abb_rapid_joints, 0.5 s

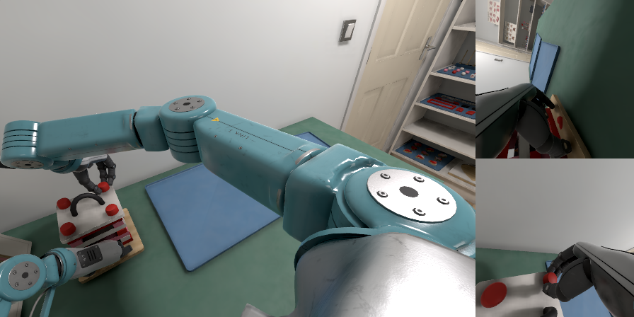R joints 94 22 -92 62 53 -97 109, 642 -262 147, 1 0 -100, 35 -94 1, 18, tips 15 29 124, 24 62 125, 7 63 125. L joints 72 -6 -85 51 92 -38 -81, 540 -167 23, 46 -22 -86, 40 92 -2, 47, tips 10 -5 123, 13 -89 125, 6 -43 73. Torso joints 289. Base. Head -59 37. Camera 119 -74 559, 41 -68 -60, -86 -52 0
T_ROB_R: MoveAbsJ [93.8,21.6,-92.0,61.5,52.9,-97.4,108.8], vmax, fine, tool0;
T_ROB_R: g_MoveTo 18.4;
T_ROB_R: Set_thumb [14.8,29.2,124.2];
T_ROB_R: Set_index [23.5,62.1,125.0];
T_ROB_R: Set_middle [6.8,63.0,125.4];
T_ROB_L: MoveAbsJ [71.6,-5.8,-84.6,50.8,91.5,-37.5,-81.4], vmax, fine, tool0;
T_ROB_L: g_MoveTo 46.6;
T_ROB_L: Set_thumb [9.9,-4.8,123.5];
T_ROB_L: Set_index [12.6,-89.4,125.3];
T_ROB_L: Set_middle [6.4,-43.3,72.9];
Set_torso [289.5];
Set_base [0.0,0.0,0.0];
Set_head [-58.9,37.2];

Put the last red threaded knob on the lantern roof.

T_ROB_R: MoveAbsJ [93.9,28.7,-92.1,72.5,51.0,-89.5,98.1], vmax, fine, tool0;
T_ROB_R: g_MoveTo 20.2;
T_ROB_R: Set_thumb [15.1,27.8,124.4];
T_ROB_R: Set_index [23.9,63.4,125.1];
T_ROB_R: Set_middle [6.9,64.8,125.7];
T_ROB_L: MoveAbsJ [71.2,-6.4,-84.9,49.4,91.7,-38.0,-82.0], vmax, fine, tool0;
T_ROB_L: g_MoveTo 45.4;
T_ROB_L: Set_thumb [15.5,-5.2,124.0];
T_ROB_L: Set_index [15.4,-87.5,125.6];
T_ROB_L: Set_middle [6.4,-43.4,72.4];
Set_base [-0.1,-0.1,0.0];
Set_head [-58.8,37.2];
